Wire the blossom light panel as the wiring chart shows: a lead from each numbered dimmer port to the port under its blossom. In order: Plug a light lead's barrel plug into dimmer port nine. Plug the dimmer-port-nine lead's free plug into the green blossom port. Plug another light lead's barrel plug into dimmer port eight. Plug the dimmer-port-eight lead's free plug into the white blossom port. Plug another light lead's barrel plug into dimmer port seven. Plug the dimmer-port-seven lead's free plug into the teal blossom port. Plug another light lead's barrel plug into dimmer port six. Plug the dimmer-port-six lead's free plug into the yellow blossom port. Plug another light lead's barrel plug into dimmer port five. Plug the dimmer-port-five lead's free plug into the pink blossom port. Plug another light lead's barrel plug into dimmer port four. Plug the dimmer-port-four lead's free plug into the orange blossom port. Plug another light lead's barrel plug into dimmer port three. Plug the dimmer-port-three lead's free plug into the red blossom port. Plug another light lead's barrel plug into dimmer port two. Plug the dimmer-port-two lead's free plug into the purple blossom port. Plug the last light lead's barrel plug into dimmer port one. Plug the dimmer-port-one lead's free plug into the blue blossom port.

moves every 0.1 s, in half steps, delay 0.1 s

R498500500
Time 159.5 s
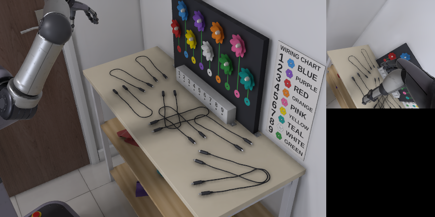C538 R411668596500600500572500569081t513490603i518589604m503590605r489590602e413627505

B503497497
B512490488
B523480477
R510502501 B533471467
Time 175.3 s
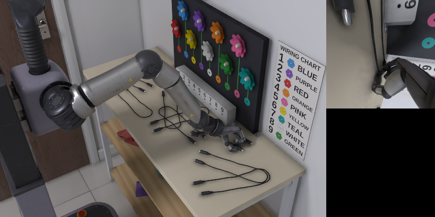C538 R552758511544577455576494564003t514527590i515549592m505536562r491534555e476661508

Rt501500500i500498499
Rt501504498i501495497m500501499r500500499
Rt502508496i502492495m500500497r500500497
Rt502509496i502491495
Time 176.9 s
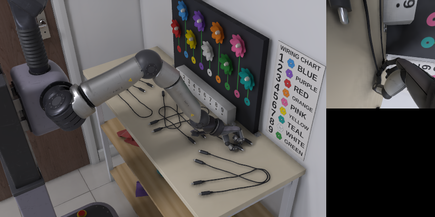C538 R552757511544578455577495564001t514528589i519547591m505537553r491535548e476660508

R494440503498496500500t503506498i498493497
R487434510496488503500t502503499i497496498r500501499
R476444519493474507500
R462462531489456510500
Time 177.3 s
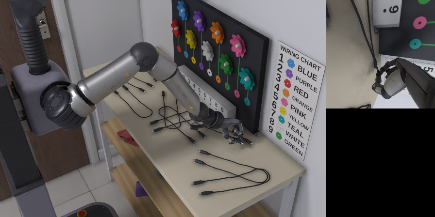C538 R551747512545577456572497569003t515527590i516548592m505537553r491536546e472652506

R451480541485442512500i500497498
R444492546483432512500t501505498i501496498
R442498548481430511500t501506497i501495497
R440500548481428509500t501507497i501494497
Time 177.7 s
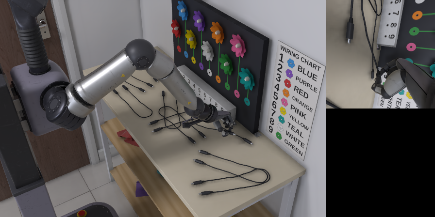C538 R542744520554577467542509590003t516527590i515548591m505537553r491536546e472646495

R440500548479428507500t500508496i501493496
R440498548478428505500t501509496i502492496
R440498548478430501500t501510495i502491495
R440498548478430499500
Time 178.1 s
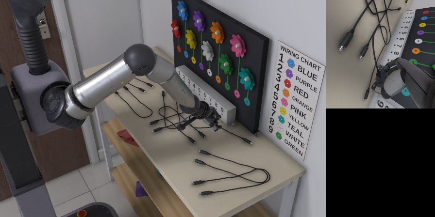C538 R532745529563576483500522597002t516528590i517548591m505537553r491536546e472645486

R442500548479430497500t501511495i501490495
R446502548479432497500
R466508549483442496500
R501516550487458496500
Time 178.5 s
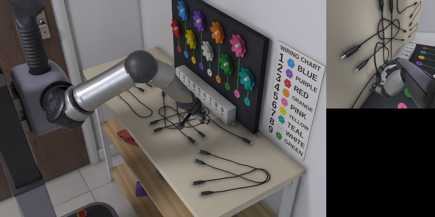C538 R524745537568573500463535586001t515529590i520547592m505537553r491536546e474648480

R533522548494474497500i498490493
R552526543
R551524534
R540518525i502490495
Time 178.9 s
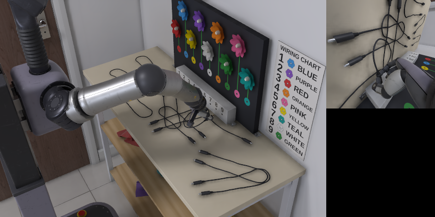C538 R531749545569572506454538580002t516528590i515547592m505537553r491536546e480659480

R524510517
Rt501509496i502492496
Rt500506497i501495497
Rt500505498i500496498
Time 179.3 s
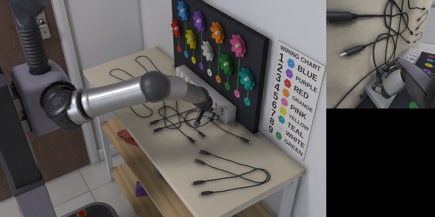C538 R534751547569572506454538580002t516528590i516547592m505537553r491536546e481663481

hold
hold
hold
hold
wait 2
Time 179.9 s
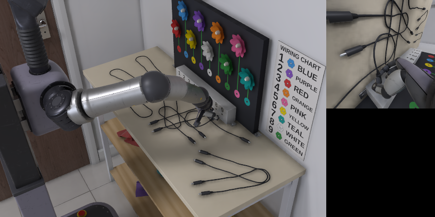C538 R534751547569572506454537580002t515528590i515548592m505537553r491536546e481663481

hold
R501498504
R505500507
R507500509500502500500
R507500509
R505498507
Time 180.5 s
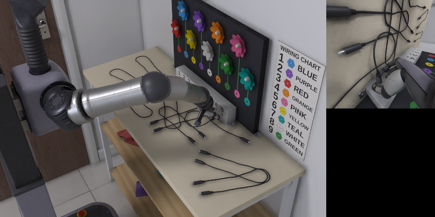C538 R536751548569572506454537581002t515528590i515548592m505537553r491536546e482665482

R505498505
R504498503
R504498503e501502508
R503498504
